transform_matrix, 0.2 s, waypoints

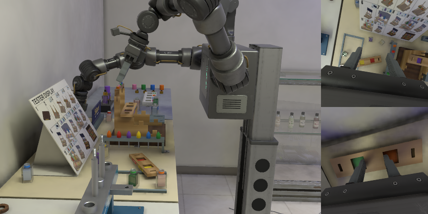R 745 -177 18, 25 -1 -97, -3 -100 0, 46. L 456 291 331, 42 -1 -91, 0 -100 1, 62. Base. Camera 317 1530 529, 0 -97 -24, -100 -1 2
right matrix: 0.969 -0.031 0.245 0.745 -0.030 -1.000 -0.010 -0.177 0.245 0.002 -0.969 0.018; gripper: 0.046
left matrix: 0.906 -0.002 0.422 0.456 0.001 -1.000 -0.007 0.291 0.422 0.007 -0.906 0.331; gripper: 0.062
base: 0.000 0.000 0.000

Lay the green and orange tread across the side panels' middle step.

right matrix: 0.969 -0.031 0.244 0.746 -0.030 -1.000 -0.008 -0.178 0.244 0.000 -0.970 0.019; gripper: 0.036
left matrix: 0.906 -0.002 0.422 0.457 0.001 -1.000 -0.007 0.291 0.422 0.007 -0.906 0.332
